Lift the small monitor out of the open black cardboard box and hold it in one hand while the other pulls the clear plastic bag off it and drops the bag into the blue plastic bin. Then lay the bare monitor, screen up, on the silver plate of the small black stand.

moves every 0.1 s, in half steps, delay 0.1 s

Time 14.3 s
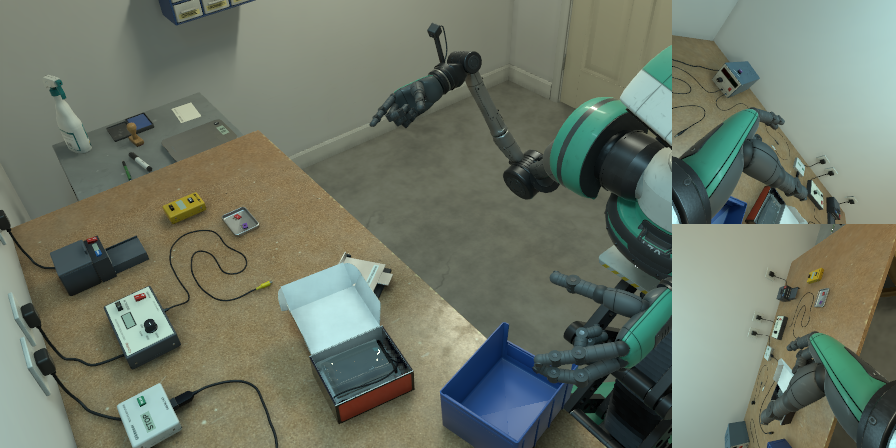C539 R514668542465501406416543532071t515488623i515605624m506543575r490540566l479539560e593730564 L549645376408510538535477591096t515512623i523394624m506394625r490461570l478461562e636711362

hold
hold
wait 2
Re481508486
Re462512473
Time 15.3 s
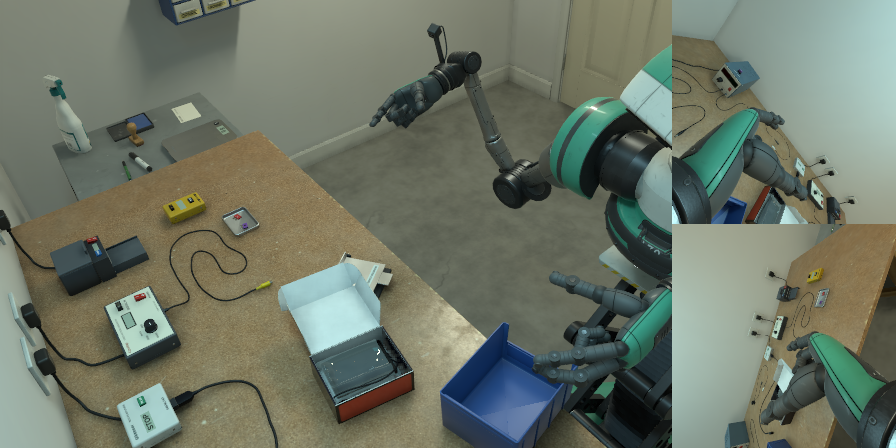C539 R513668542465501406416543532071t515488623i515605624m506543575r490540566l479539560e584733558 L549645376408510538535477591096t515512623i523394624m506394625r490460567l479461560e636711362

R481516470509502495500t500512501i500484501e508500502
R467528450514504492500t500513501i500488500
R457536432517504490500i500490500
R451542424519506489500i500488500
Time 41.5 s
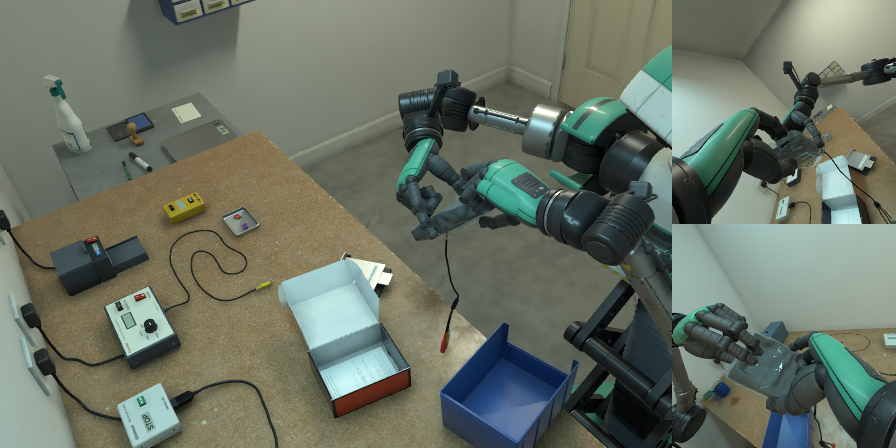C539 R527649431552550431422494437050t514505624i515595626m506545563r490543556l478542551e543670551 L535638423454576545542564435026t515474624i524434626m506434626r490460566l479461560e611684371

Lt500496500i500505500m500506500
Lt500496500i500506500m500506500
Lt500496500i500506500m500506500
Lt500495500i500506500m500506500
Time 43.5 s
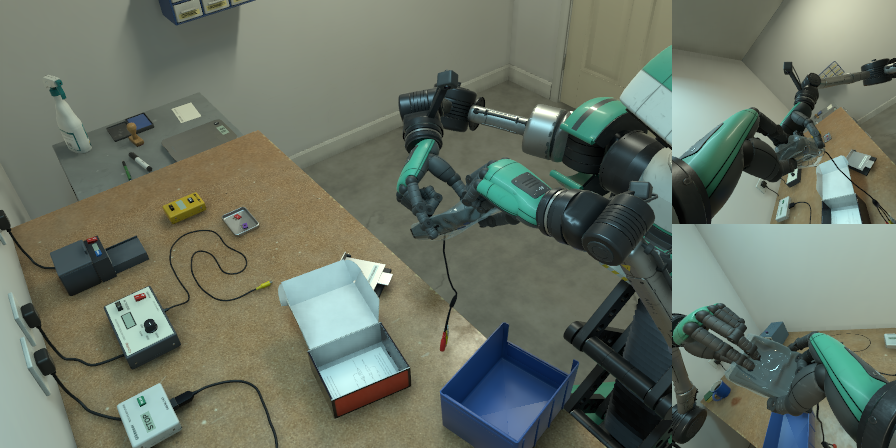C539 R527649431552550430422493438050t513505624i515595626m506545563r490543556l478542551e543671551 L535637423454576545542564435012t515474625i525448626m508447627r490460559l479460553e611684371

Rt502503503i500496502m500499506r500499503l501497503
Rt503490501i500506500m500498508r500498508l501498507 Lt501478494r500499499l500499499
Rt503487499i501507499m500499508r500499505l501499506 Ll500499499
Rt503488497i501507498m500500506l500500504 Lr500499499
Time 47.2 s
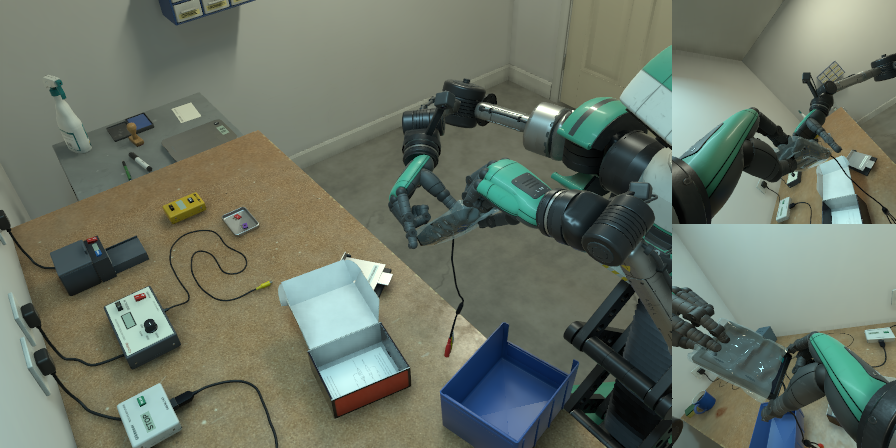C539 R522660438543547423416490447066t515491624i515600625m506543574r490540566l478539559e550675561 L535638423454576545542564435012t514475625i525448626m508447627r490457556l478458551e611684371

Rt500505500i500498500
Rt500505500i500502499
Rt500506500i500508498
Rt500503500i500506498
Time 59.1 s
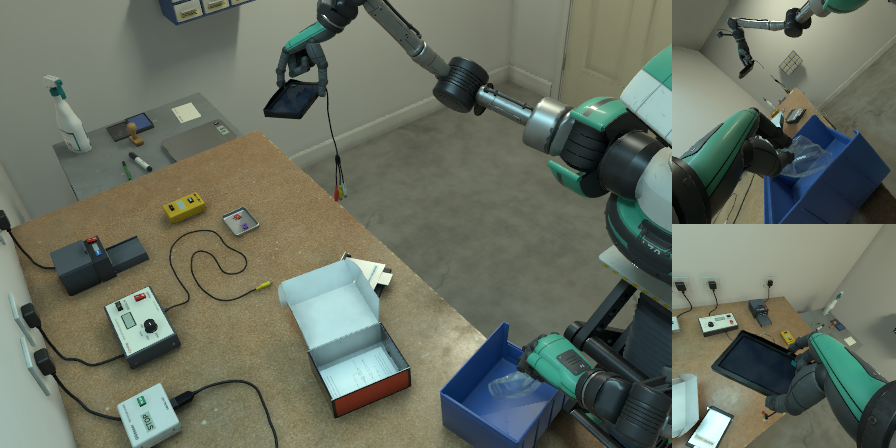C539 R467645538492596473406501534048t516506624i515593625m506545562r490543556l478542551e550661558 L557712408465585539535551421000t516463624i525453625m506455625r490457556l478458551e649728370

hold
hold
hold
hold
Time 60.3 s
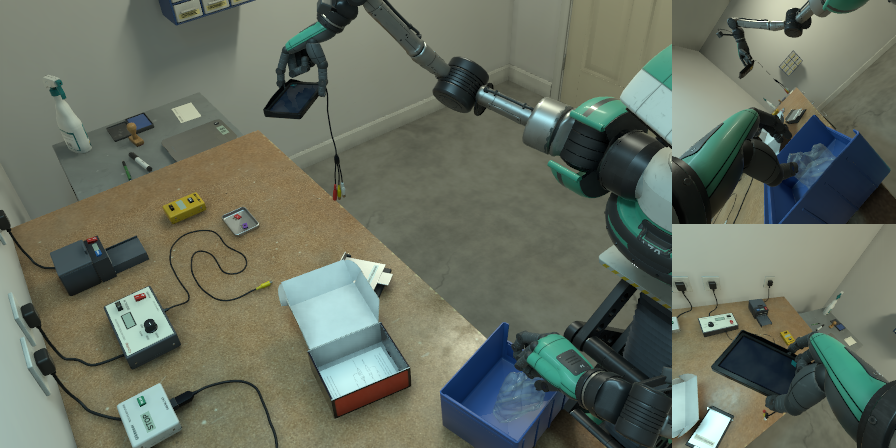C539 R467645538492596473406501534048t516506624i515593625m506545562r490543556l478542551e550661558 L557712408465585539535551421045t515484625i526425626m506422626r490459562l479461557e649728370

Lr500500502
Lr500500502
Lr500500502
hold
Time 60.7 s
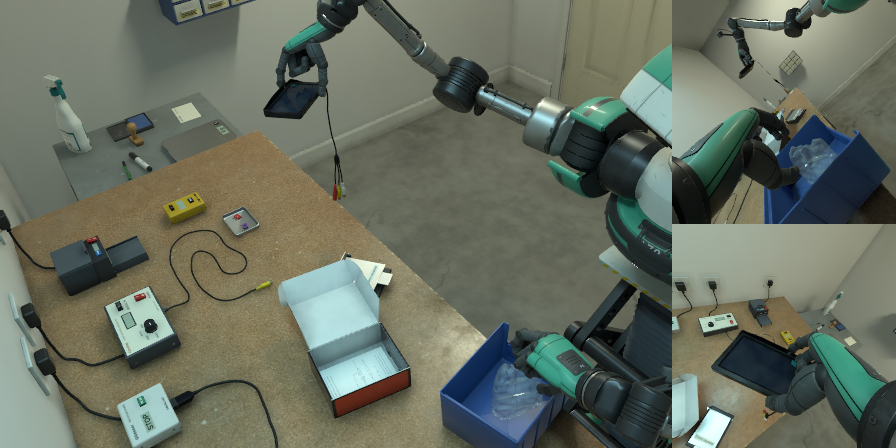C539 R467645538492596473406501534048t516506624i515593625m506545562r490543556l478542551e550661558 L557712408465585539535551421050t515486624i524420625m506420625r490459564l479461560e649728370

Lr500501501
Lr500501501
hold
hold
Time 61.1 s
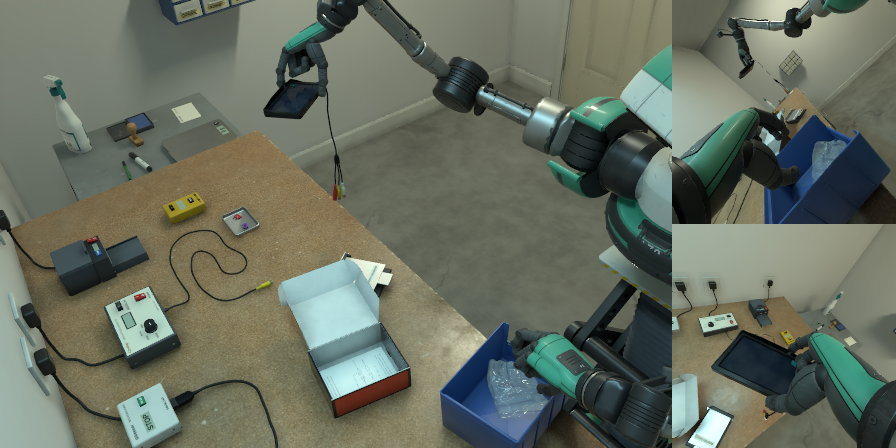C539 R467645538492596473406501534048t516506624i515593625m506545562r490543556l478542551e550661558 L557712408465585539535551421050t515486624i524420625m506420625r490460566l479461560e649728370

hold
hold
R504516500 L503492498
R506536499 L504484495
R507560501 L506474494
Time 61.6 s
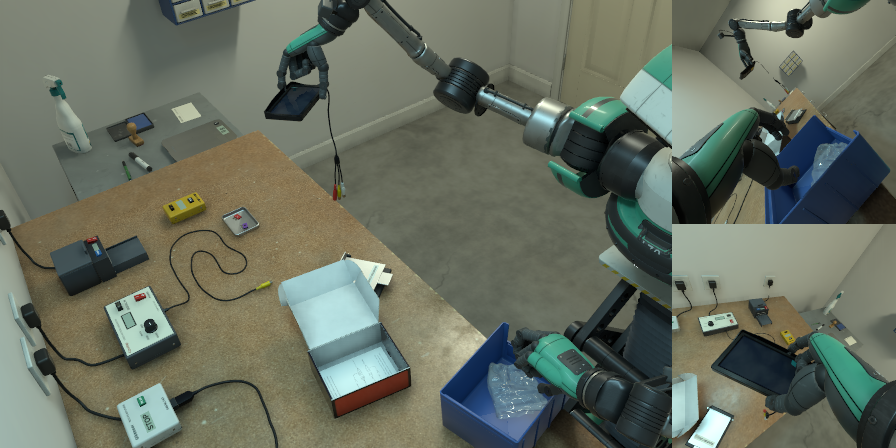C539 R467648538492596473406501535048t516506624i515593625m506545562r490543556l478542551e550662559 L557711408465585539535551421050t515486624i524420625m506420625r490460566l479461560e649728370

R511576499 L508468493
R512584498 L509466491
R512584498 L509466491
R512584498 L510466490
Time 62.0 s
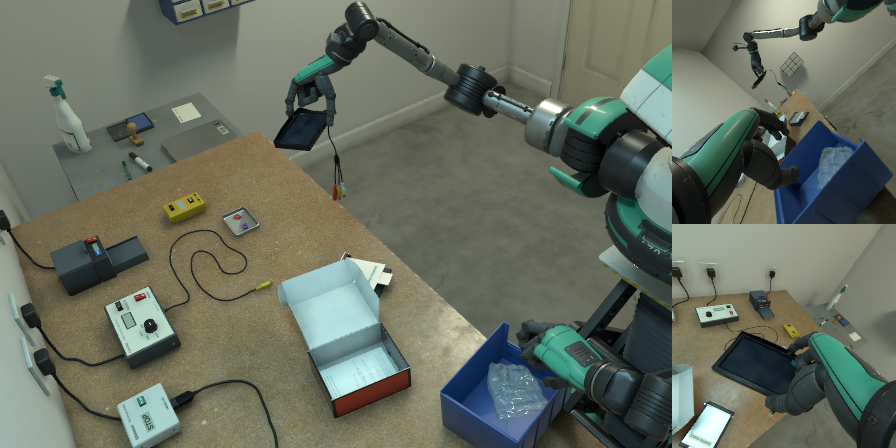C539 R469665538491596473406501535048t516506624i515593625m506545562r490543556l478542551e557671568 L558704406465585539535551421050t515486624i524420625m506420625r490460566l479461560e647726368

R512584498 L510466490
R512584498 L508466489
R512582498 L508466489
R515582494e537512525 L510464485
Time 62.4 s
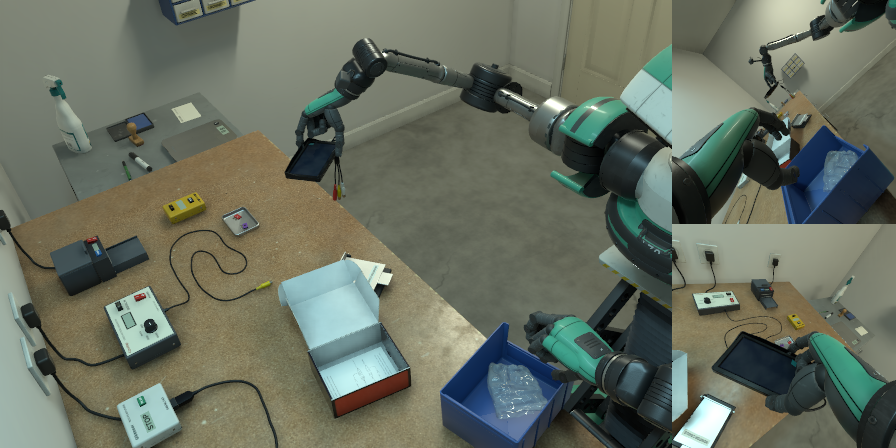C539 R472683537491596473406501535048t516506624i515593625m506545562r490543556l478542551e567674576 L560697404465585539535551421050t515486624i524420625m506420625r490460566l479461560e646723366

R520582491e534514520 L511462482
R529578486 L512462480
R537574484 L513460479
R546566479 L512460477
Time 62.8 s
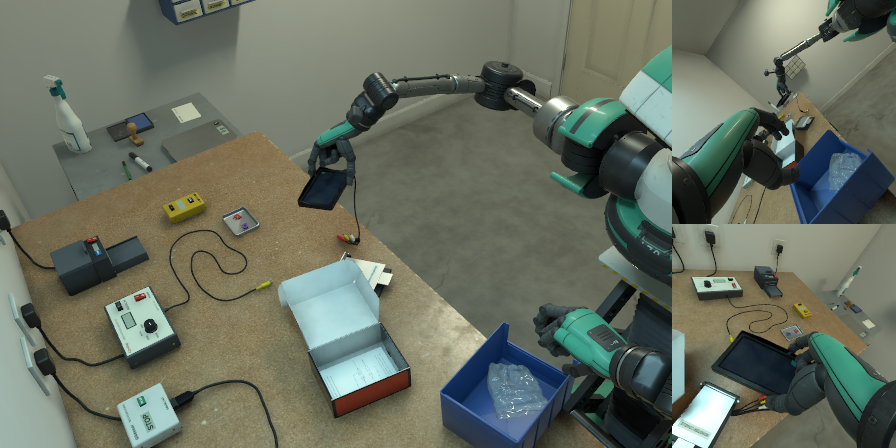C539 R477701535491596473406501535048t516506624i515593625m506545562r490543556l478542551e575677581 L562689400465585539535551421050t515486624i524420625m506420625r490460566l479461560e644719363

R550562474 L513460474
R553562472 L513460474
R553562472e534502511 L511460475
R553562472e527508508 L512460477
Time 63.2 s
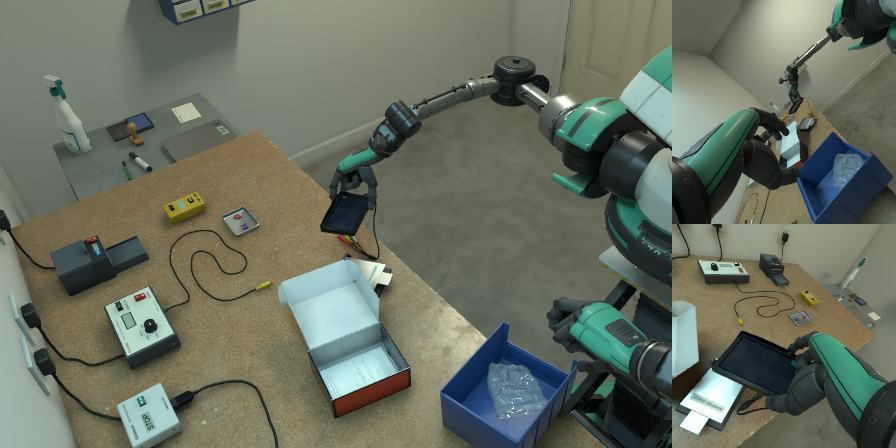C539 R488715529491596473406501535048t516506624i515593625m506545562r490543556l478542551e584677584 L565681395465585540535551421050t515486624i524420625m506420625r490460566l479461560e643714361

R550556474e525502507 L512464477
R532534484 L508476486
Rt502540492
hold
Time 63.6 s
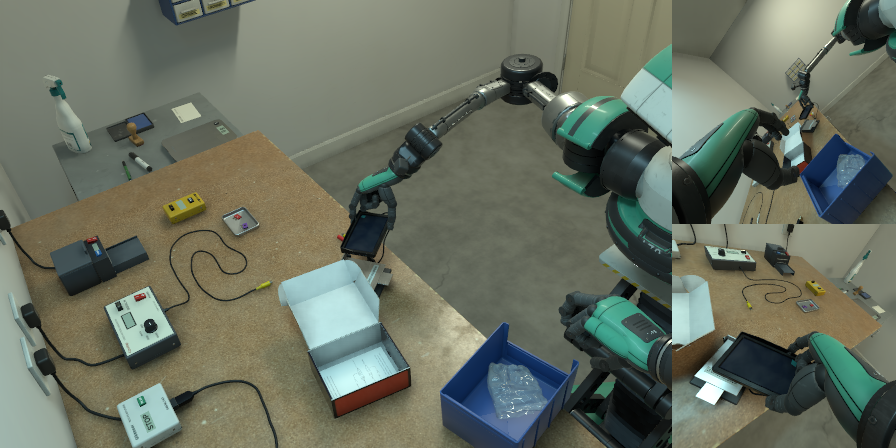C539 R497725525491596473406501535048t516506624i515593625m506545562r490543556l478542551e589677586 L567674391465585539535551421050t515486624i524420625m506420625r490460566l479461560e642709359

hold
hold
hold
hold
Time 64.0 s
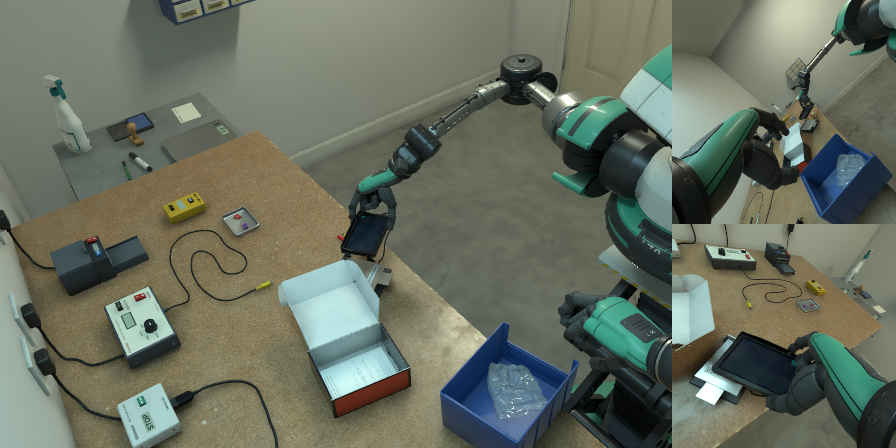C539 R496725525492596473406502535048t515506624i515593625m506545562r490543556l478542551e589677586 L567675391465585539535551421050t515486624i524420625m506420625r490460566l479461560e642709359

hold
hold
hold
hold
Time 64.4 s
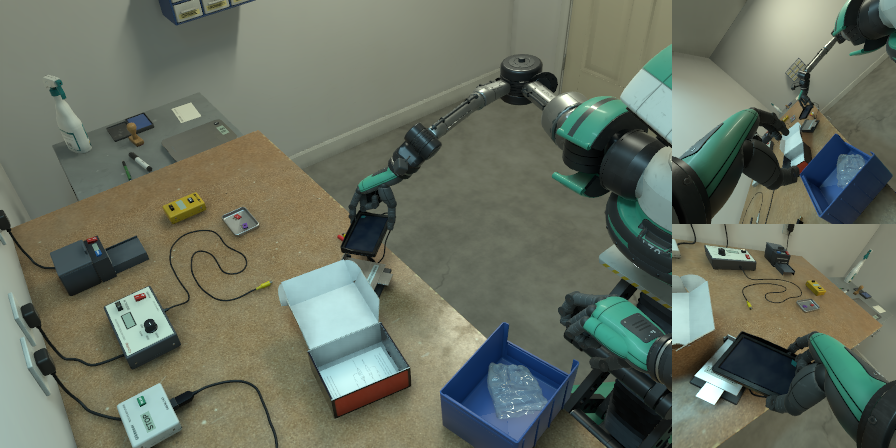C539 R496725525492596473406502535048t515506624i515593625m506545562r490543556l478542551e589677586 L567675391465585539535551421050t515486624i524420625m506420625r490460566l479461560e642709359

hold
hold
hold
hold
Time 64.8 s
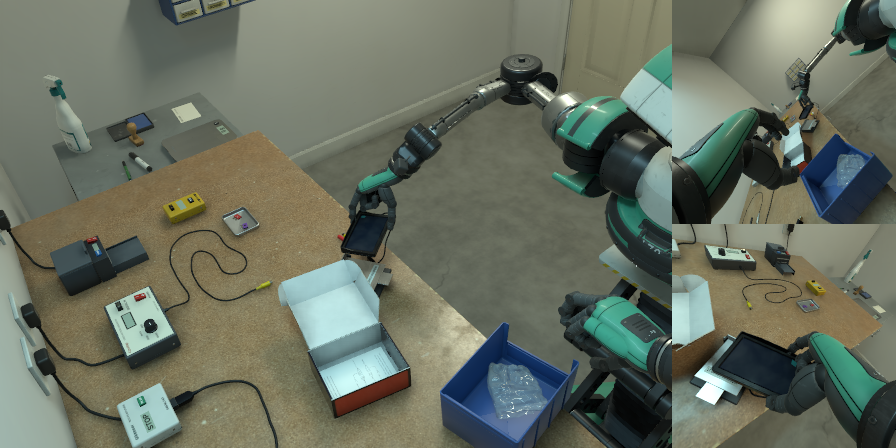C539 R496725525492596473406502535048t515506624i515593625m506545562r490543556l478542551e589677586 L567675391465585539535551421050t515486624i524420625m506420625r490460566l479461560e642709359

hold
hold
hold
hold
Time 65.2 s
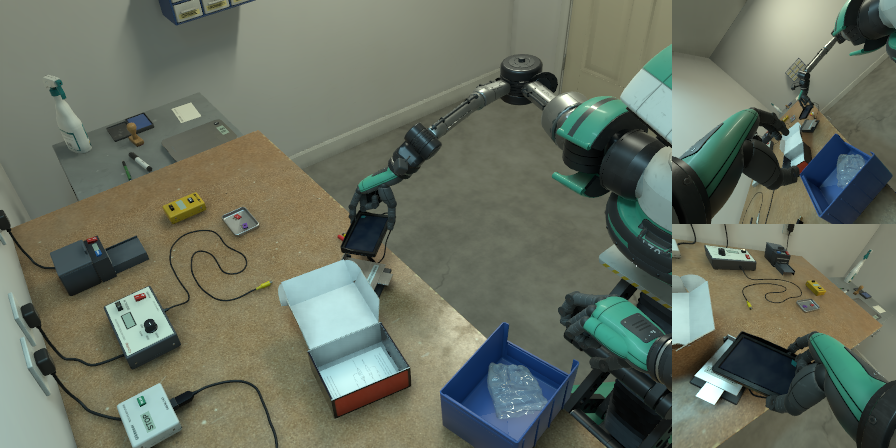C539 R496725525492596473406502535048t515506624i515593625m506545562r490543556l478542551e589677586 L567675391465585539535551421050t515486624i524420625m506420625r490460566l479461560e642709359

hold
hold
hold
hold
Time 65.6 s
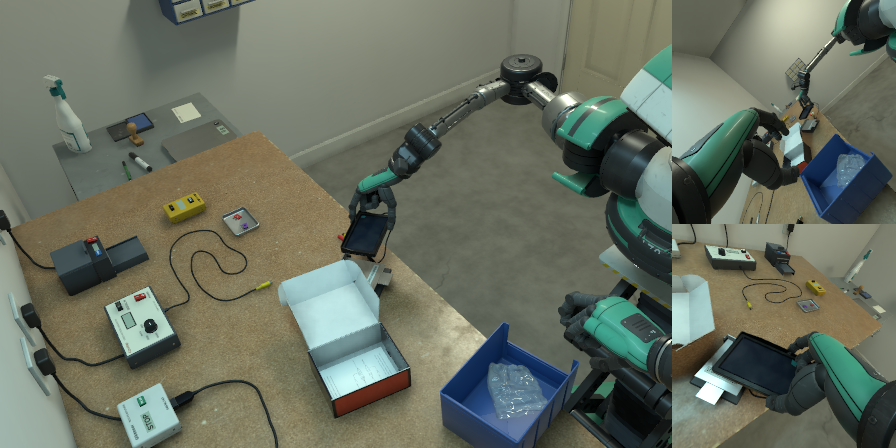C539 R496725525492596473406502535048t515506624i515593625m506545562r490543556l478542551e589677586 L567675391465585539535551421050t515486624i524420625m506420625r490460566l479461560e642709359

hold
hold
hold
hold
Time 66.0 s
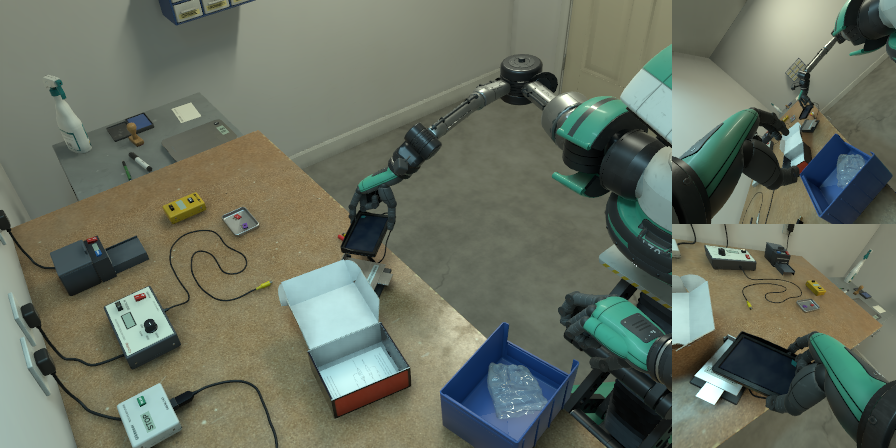C539 R496725525492596473406502535048t515506624i515593625m506545562r490543556l478542551e589677586 L567675391465585539535551421050t515486624i524420625m506420625r490460566l479461560e642709359

hold
hold
hold
hold
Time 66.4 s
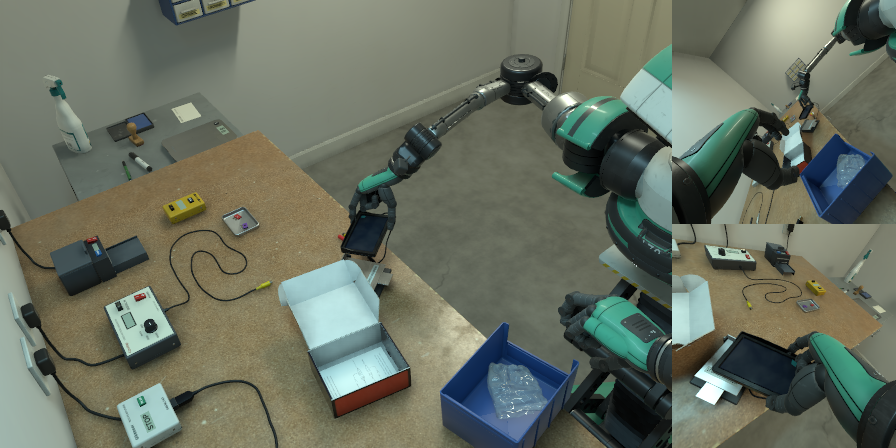C539 R496725525492596473406502535048t515506624i515593625m506545562r490543556l478542551e589677586 L567675391465585539535551421050t515486624i524420625m506420625r490460566l479461560e642709359

hold
hold
hold
hold
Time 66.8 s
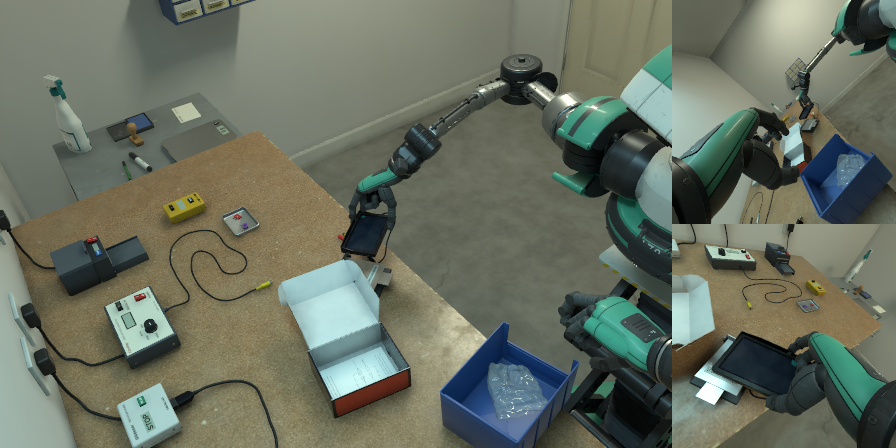C539 R496725525492596473406502535048t515506624i515593625m506545562r490543556l478542551e589677586 L567675391465585539535551421050t515486624i524420625m506420625r490460566l479461560e642709359

hold
hold
hold
hold
